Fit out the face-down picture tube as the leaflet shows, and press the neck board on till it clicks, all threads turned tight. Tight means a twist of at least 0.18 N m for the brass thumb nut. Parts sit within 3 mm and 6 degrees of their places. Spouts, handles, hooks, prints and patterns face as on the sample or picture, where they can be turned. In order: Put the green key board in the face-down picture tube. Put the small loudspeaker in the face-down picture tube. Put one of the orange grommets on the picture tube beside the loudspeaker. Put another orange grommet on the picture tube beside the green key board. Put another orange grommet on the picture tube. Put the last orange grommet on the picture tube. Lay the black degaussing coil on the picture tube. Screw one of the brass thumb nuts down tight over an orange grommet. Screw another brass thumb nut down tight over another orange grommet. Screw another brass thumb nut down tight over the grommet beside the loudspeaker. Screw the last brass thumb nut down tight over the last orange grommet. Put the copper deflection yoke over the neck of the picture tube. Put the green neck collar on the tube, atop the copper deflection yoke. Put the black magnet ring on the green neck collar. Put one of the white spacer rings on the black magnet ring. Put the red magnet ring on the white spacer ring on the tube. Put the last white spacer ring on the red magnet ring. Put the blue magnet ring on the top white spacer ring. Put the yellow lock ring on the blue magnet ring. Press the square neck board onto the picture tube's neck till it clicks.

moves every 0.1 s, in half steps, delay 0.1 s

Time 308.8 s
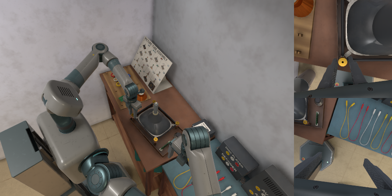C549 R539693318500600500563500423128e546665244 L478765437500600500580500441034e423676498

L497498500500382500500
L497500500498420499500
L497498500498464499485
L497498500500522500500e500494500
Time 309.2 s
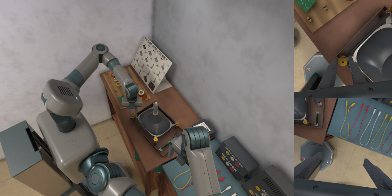C549 R539693318500600500563500422128e545665244 L478765437500600500599500510034e423677498

L500498500501570498500
L500498500501606498500
L500498500500626500500e503492500
L500498500500634500490
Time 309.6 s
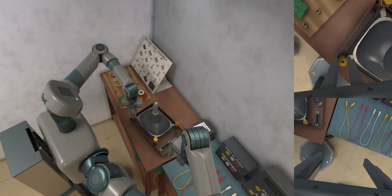C549 R539693318500600500563500423128e546665244 L477765437499600500598500478026e423676498

L500498500498638499500e501490498
L500498500498638499500
L500498500498638499500
L500498500498638499500e501492498
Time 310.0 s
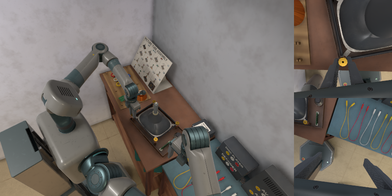C549 R539693318500600500563500423128e546665244 L477765437500600500551501414026e423675497

L500498500498638499500
L501498498498638499500
L500498497498640499500e502494497
L500498497497640500500
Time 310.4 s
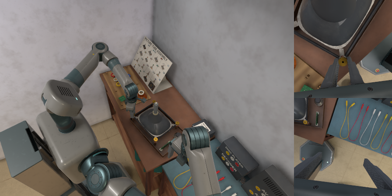C549 R539693318500600500563500423128e545665244 L477765437500600501471501404026e424674497

L500498497497638500500
L500498497499638502500e503494500
L500498497499638502500
L500498497499638502500
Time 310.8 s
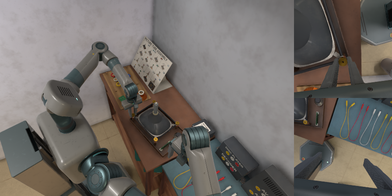C549 R539693318500600500563500423128e546665244 L477765437500600501410501457026e424672497

L500498497499638502500e505492496
L500498497499638502500
L500498497499640502500
L498498499499640502500e505490496
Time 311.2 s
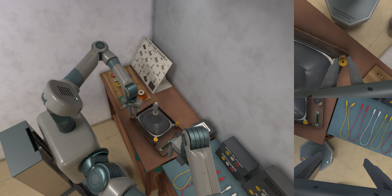C549 R539693318500600500563500423128e545665244 L478765437501600500408501538026e424671497

L497500498500638503500
L497500498502628501500
L497500498502616501500
L498500499502600501500
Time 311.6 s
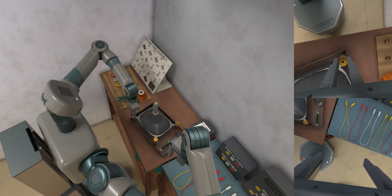C549 R539693318500600500563500422128e546665244 L478765437500600500466501594026e424670497

L498498499502586501500
L498498499502572501500e507494498
L498498499500560500500
L498498499500540500500
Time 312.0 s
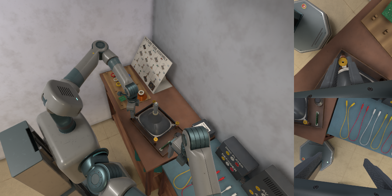C549 R539693318500600500563500423128e545665244 L478765437500600500523500597026e424670496

hold
hold
hold
hold
